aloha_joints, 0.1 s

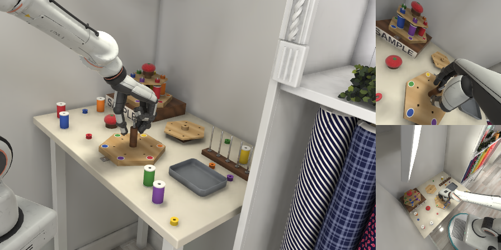R joints 11 -10 131 -33 29 30, 529 -112 84, -1 0 -100, 88 -48 -1, 33, tips 21 39 177, 33 94 177, 9 94 178, -14 57 94, -31 55 84. Torso joints 422. Camera -413 -619 587, 86 30 -41, 37 -92 12
[0.193, -0.166, 2.290, -0.575, 0.510, 0.523, 0.24, 0.021, 0.039, 0.177, 0.033, 0.094, 0.177, 0.009, 0.094, 0.178, -0.014, 0.057, 0.094, -0.031, 0.055, 0.084, 0.422]

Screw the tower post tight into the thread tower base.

[0.247, -0.174, 2.300, -0.306, 0.435, 0.159, 0.24, 0.021, 0.039, 0.177, 0.034, 0.093, 0.177, 0.009, 0.094, 0.178, -0.014, 0.057, 0.094, -0.030, 0.056, 0.084, 0.422]
